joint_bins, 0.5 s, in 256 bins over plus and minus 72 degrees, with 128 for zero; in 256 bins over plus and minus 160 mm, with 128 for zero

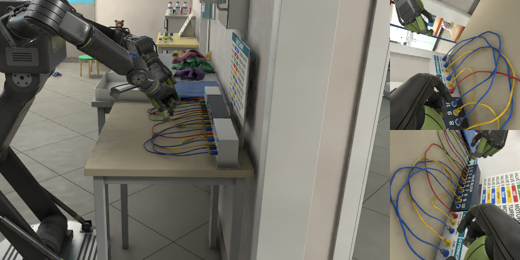R joints 119 59 -148 105 -49 10 96, 515 -272 147, 51 -10 -86, 19 98 0, 24, tips 17 20 106, 16 74 107, 6 44 75, -10 41 66, -22 39 59. L joints 63 35 -77 108 48 -52 -15, 505 26 139, 50 8 -86, -16 99 0, 24, tips 16 -20 106, 16 -75 107, 6 -43 74, -10 -40 66, -21 -39 59. Torso joints 462. Base. Camera 498 -1598 597, 7 94 -34, 100 -6 3

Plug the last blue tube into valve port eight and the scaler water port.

done
